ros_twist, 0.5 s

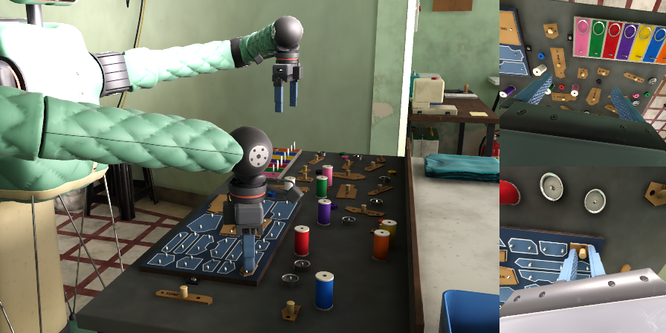R 795 -257 833, 0 0 -100, 47 -89 0, 21. L 643 354 1028, 0 0 -100, 0 100 0, 110. Camera 1152 -1034 1250, -40 88 -27, 91 41 -1

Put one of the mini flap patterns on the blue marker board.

right_twist: {linear: {x: 0.026, y: -0.022, z: 0.083}, angular: {x: 0.00, y: 0.01, z: -0.03}}
right_gripper: {position: 0.030}
left_twist: {linear: {x: 0.000, y: 0.000, z: 0.000}, angular: {x: 0.00, y: 0.00, z: 0.00}}
left_gripper: {position: 0.110}
